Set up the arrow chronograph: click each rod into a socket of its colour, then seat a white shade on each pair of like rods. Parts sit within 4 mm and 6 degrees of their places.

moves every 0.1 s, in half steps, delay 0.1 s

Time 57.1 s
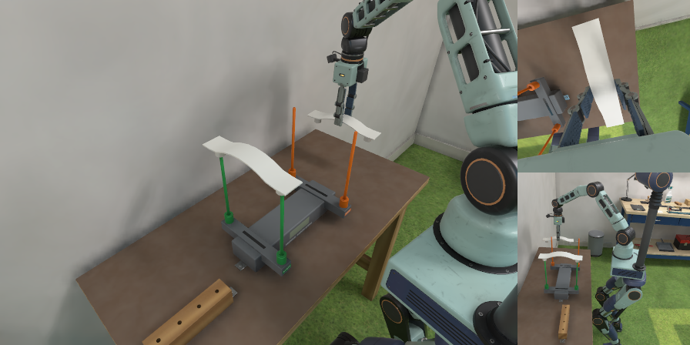C538 R566624487500600501568499573049e582516412

R489422431497502500500
R489422431499502498500
R489422431499504498500
R491422430
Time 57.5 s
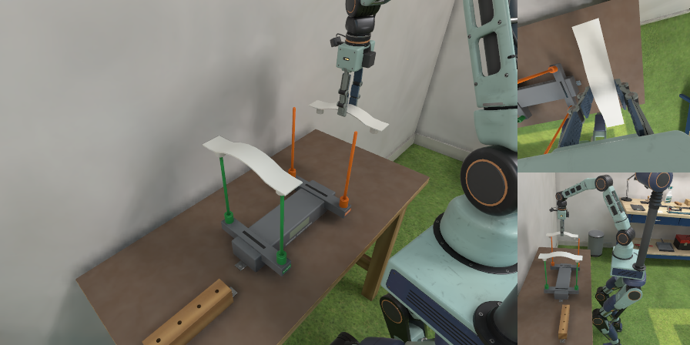C538 R564607472500600501570499572049e583502396

R492422432497502500500
R490422433497502500500
R489422431497504500500
R489426434
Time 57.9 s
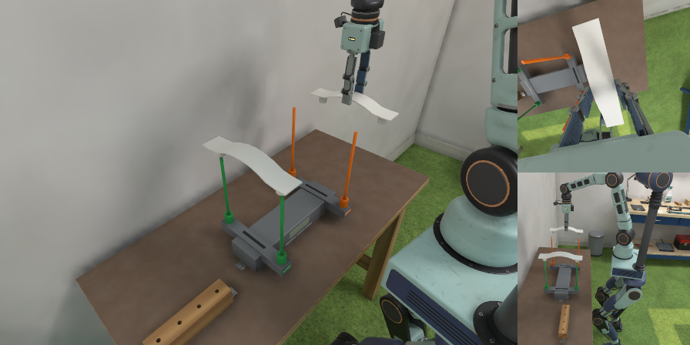C538 R561590457500600501571499570049e586493379

R492438446
R493454460498502501500
R496472478
R497486490
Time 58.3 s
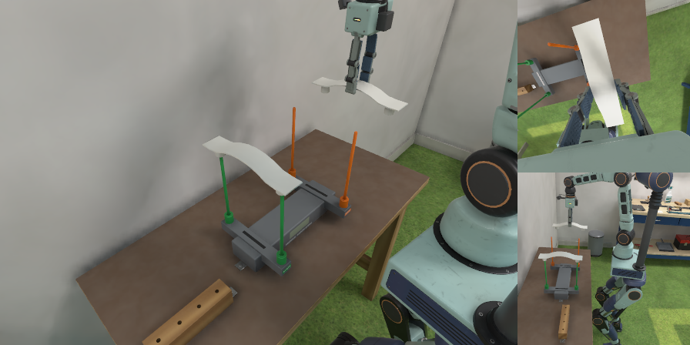C538 R560578447500600501572500569049e589489366

hold
hold
R500500500
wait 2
R475500486
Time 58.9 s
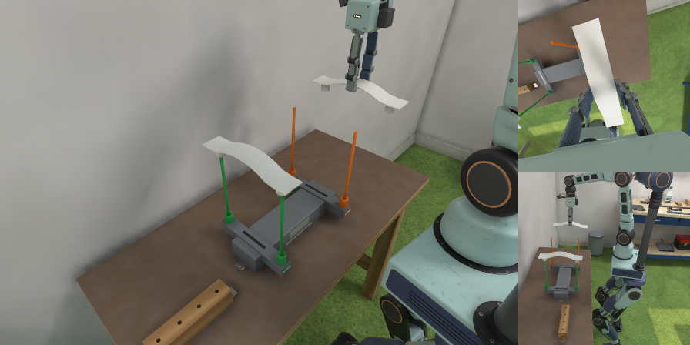C538 R560577446500600500572500569049e589489365

R448500474
R427500462500500497500
R423500460
R427504462
